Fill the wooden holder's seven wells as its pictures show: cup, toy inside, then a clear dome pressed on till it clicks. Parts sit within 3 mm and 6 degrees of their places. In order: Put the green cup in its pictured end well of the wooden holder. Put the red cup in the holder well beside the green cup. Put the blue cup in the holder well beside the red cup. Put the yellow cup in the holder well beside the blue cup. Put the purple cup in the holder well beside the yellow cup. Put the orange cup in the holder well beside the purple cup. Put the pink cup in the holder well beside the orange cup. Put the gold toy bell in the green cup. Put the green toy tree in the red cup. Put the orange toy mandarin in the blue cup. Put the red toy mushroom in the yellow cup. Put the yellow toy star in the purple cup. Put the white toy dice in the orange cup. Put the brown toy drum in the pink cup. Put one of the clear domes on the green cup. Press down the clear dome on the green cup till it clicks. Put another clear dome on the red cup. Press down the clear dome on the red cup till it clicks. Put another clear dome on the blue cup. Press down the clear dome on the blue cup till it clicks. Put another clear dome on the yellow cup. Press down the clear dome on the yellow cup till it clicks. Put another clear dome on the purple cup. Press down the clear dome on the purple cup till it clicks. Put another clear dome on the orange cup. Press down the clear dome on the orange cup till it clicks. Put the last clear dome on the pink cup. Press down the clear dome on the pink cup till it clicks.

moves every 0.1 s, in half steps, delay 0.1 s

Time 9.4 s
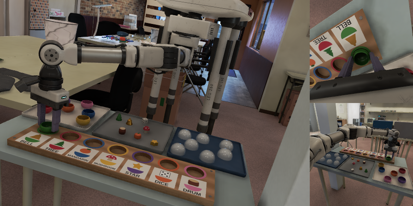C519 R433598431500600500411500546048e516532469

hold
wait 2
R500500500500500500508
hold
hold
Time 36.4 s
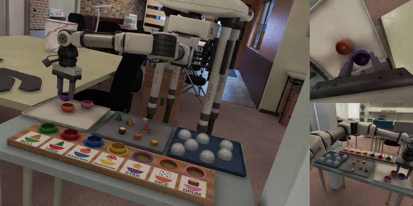C519 R426592495501600500411500546048e512524471

R569480433e581482486
R576492426e585494486
R576496426e586500489
R576498426e582500494
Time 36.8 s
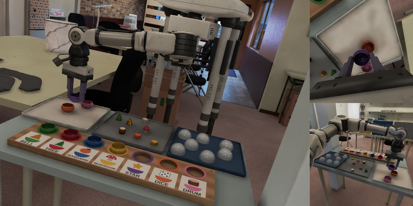C519 R441588480500600500411500546048e529520468

R576500426e577504498
R577502425e577502502
R577500425e570502505
R576500426e568500508
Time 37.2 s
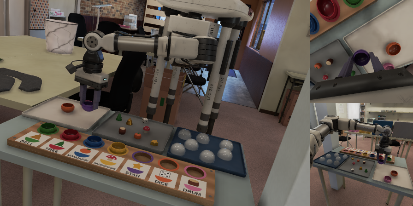C519 R458588463500600501411500546048e546520467

R576500426
R576500426
R576500426e557504513
R576500426e551502514
